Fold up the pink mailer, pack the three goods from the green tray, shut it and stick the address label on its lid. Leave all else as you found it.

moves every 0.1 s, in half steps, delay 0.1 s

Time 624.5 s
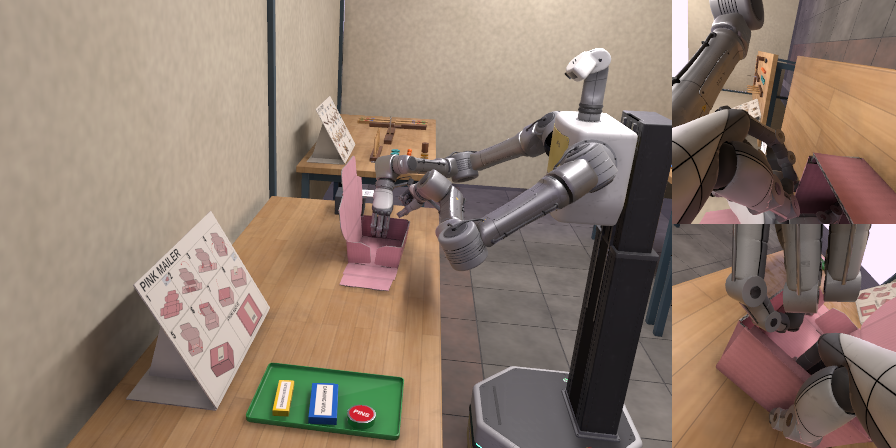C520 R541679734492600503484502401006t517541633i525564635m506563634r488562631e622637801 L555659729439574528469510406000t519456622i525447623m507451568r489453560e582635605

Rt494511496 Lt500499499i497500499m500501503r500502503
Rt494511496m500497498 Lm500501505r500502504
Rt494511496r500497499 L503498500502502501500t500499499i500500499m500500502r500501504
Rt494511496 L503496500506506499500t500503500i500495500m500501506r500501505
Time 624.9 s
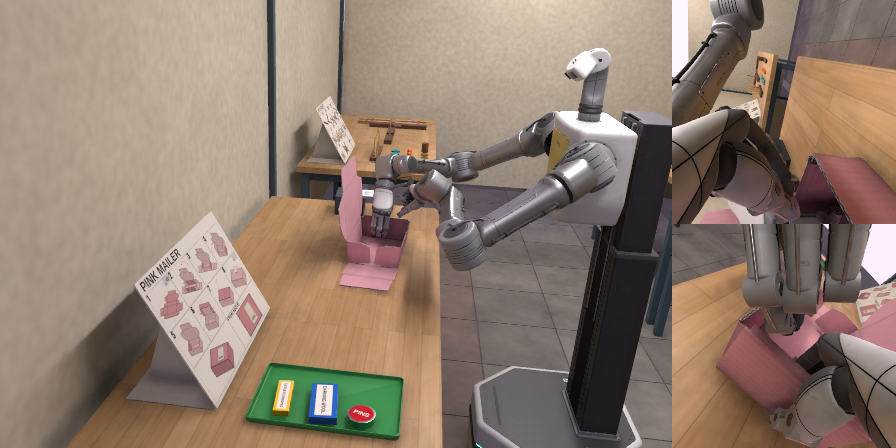C520 R541679734492600503484502401006t517541633i525564635m506563634r488562631e622637801 L555659729439574529469510406000t518457622i520444623m507452570r489455563e582635605

R503498500t494511496 Lt499507500i499490500m500500505r500502507
Rt494511496 L501498498503502500500t499505501i499492501m500501507r500502507
Rt494511496 Lt501497500i500503500m499500506
Rt494511496r500496499 L501502498t501496500i500504500
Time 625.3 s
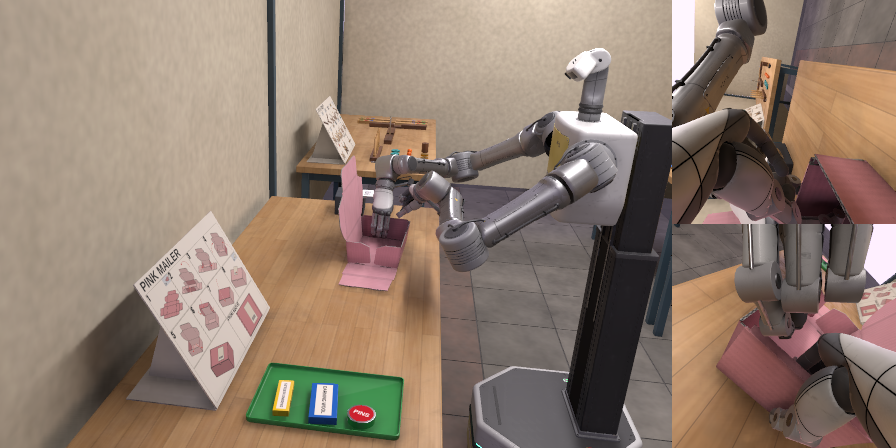C520 R542679734492600503484502401006t517541633i525564635m506563633r488561631e622637801 L555659729440573532466513407001t518462623i519437624m507453578r489457571e582635604

Rt494511496 L501506498t501495500i500504500m500500502
Rt494511496 L503508500t501496500i500504500
Rt494511497m500497499 L503506500t501496500
Rt494511497 Lt500497499i500503499r500499499
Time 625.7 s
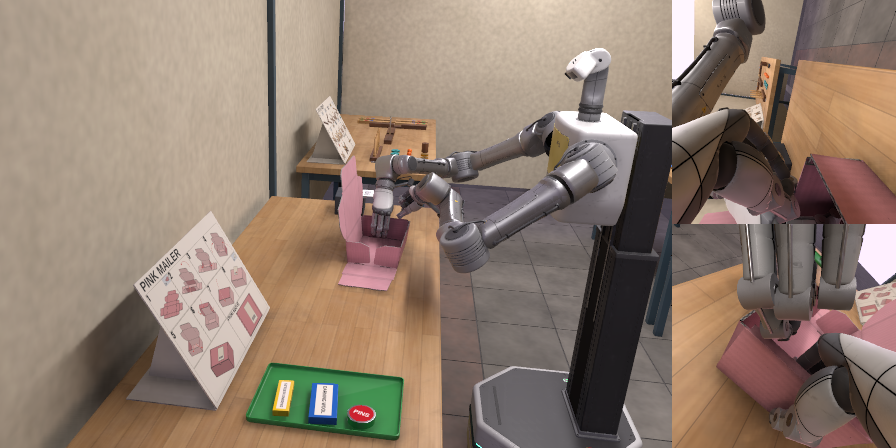C520 R542679734492600503484502401006t517541633i525564635m506563633r488561631e622637801 L555661729440573532466513407000t518456622i520442624m507453580r489457572e583636604

Rt494511496 L501500498t502489495i502510494m500500498r500499497
Rt494511496m500496499r501495498 Lt502487495i502512493m500500496
Rt494511495m500496498 Lt501494498i501505497r500500497
Rt494511496 L501504498t500499500i500501500m500500497r500500497
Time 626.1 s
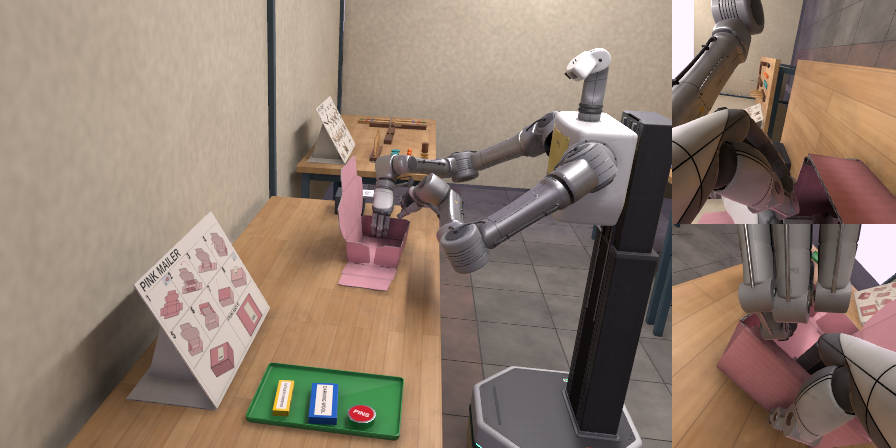C520 R542679734492600503484502401006t517541633i525564635m507563634r489561631e622637801 L555661729440573532466513407000t519454622i519443623m507453577r489456569e583637604

Rt494512496 L503514497i500501499m500500497r500500497
Rt494512496i500494499r500496498 L503520497501502498500t500499499m500500497r500500497
Rt494512496 L503520497504504498500r500499498
R501500498503500500500t494512496 L501524496508508499500
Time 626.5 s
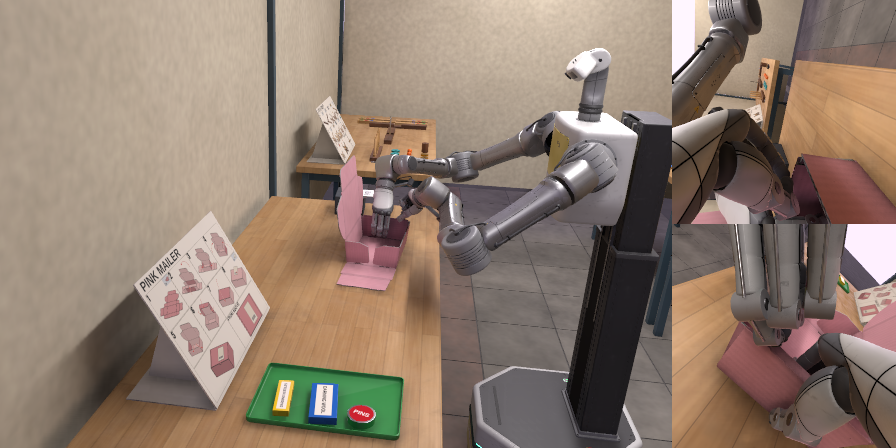C520 R542679734492600503484502401005t517541633i525563635m507562633r489560631e622637801 L555663729441573534465515408000t519455622i519441623m507453573r489456565e584638603

R501502498506500499500t494512496 L499528494513512497500
R501504498506500499500t494512496m499496499 L498530493509510495500t501496499i501505499m500500501r500500501
Rt494512496 Li502508498
R501502498t494513496r500497499 L498524496498502499500t501495498i502509497
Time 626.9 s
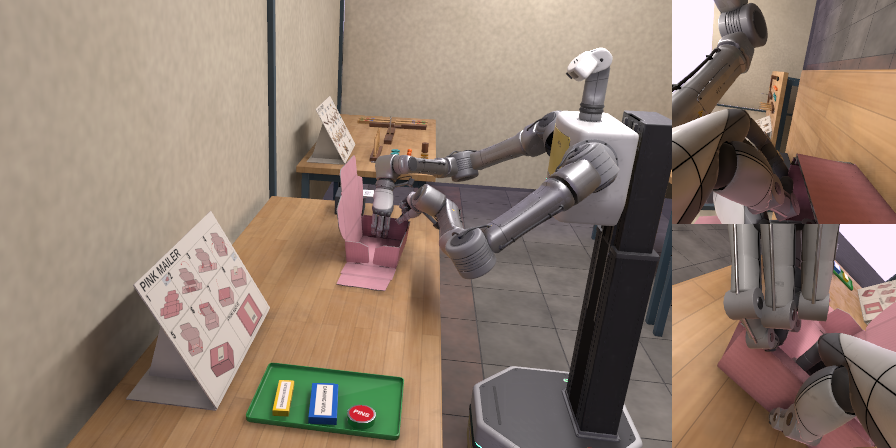C520 R542679734492599506484505401005t517541633i525563635m506562633r489560631e621637800 L555664729444570544459523412000t519455622i519439624m507453574r489455565e585638600

Rt494513495 Lt501494498i502510497m500500499r500500499
Rt494513495i499495498 Lt501493498i502511496m500499498
Rt494513495 Lt501492498i502513496r500499498
R500504500503500500500t494513495 L498526496503504497500t501491497m500499498
R501506498507500498500t494513495 L497528495509512495500t501491496i503514494m500500498r500499498
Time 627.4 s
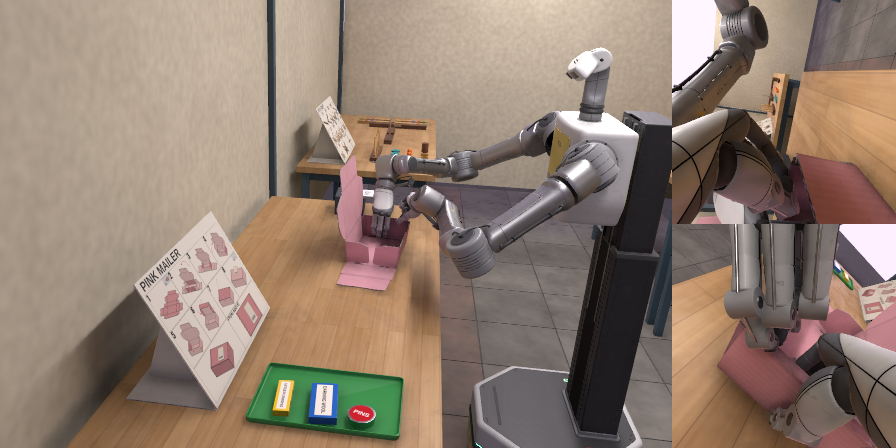C520 R542679734492599506484505401005t517541633i525563635m506561634r489559631e621637800 L555664729444570545458523412000t519454622i519438624m507452572r489455564e585638599

R500508497510500498500t494513495 L496532492515516494500t501490496i503515494m500500498
R500508497513500497500t494513495 L495534491515518494500t501489495i503516493m500500498r500500498
R501508498510500498500t494514496i499496499 L496534492511514496500
Rt494514496 L497534495503506497500
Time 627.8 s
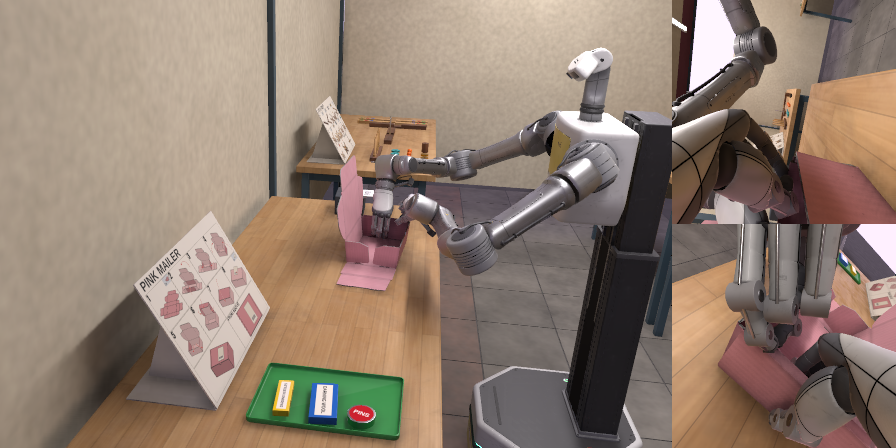C520 R542679733493599513484512402005t517540633i525562635m506561633r489559630e619636799 L555665729452565559450534421000t519453622i519438625m507452570r489454562e584633595

R500506500501500498500t494514496
Rt494514495 Lt500492496m500499499r500499499
Rt494514495
R500508500503500500500t494514495 L498532496500504497500
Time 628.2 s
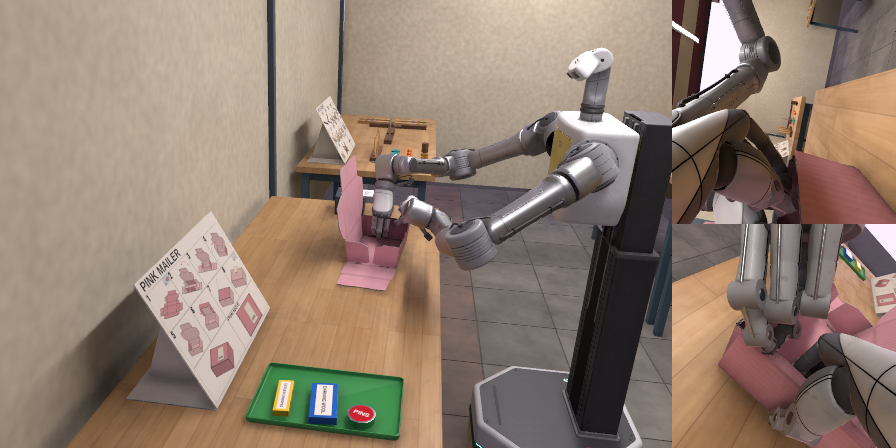C520 R542680733494599515484514402005t517540634i525562635m506561633r489559630e618635798 L555665728454563563448538424000t519452621i518437625m507451568r489454561e583630594

R500508500507500498500t494514495 L497536495508512496500
R501508498508500496500t494514495 L498538493514518496500t500492497
Rt494514495 L496538492516520493500t500492497
R500510500504500498500t494515495 L496536492512514494500t500493497
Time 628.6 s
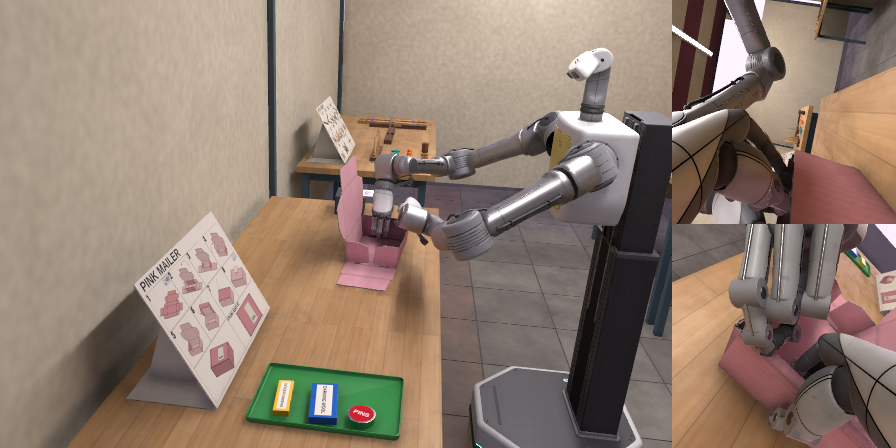C520 R542680733495598518484517403005t517540634i525562635m506560633r489558630e616634797 L555665728461558571442545432000t520450620i518436626m507451568r489453560e579623595

Rt494515495 L499534494501506498500t500494497
Rt494515494 Lt500496498i504520491
Rt494515494 Lt499496498
Rt494515494 Lt500496499i504522490
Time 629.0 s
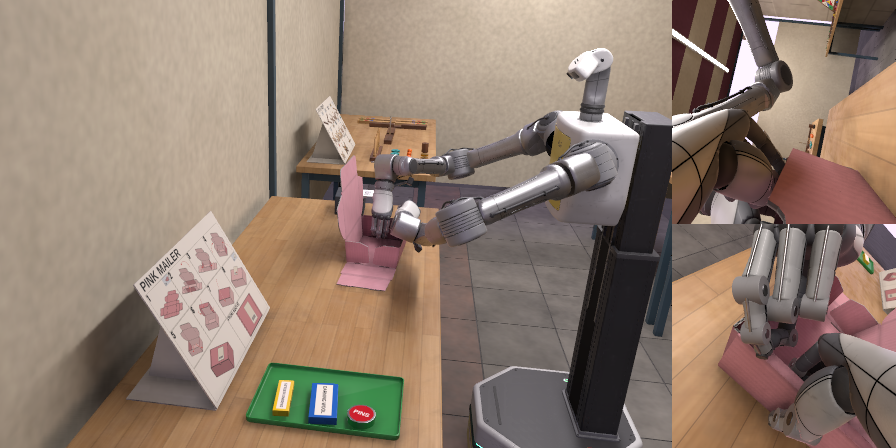C520 R542680733495598520484519403005t517540634i524562635m506560633r489558630e616634797 L554666728467554578439551439000t520447619i518433627m507451568r489453560e576617597

R500506503494500501500t494515495i500497499 L502522501490496502500t500496499
R501504506485500503500t494515495 L503510505482488503500t500497499
R503502505481500505500t494515495m501498499 L505496509475480506500t500496499
R503500505481500505500t494515495 L507482511471476507500t500496498
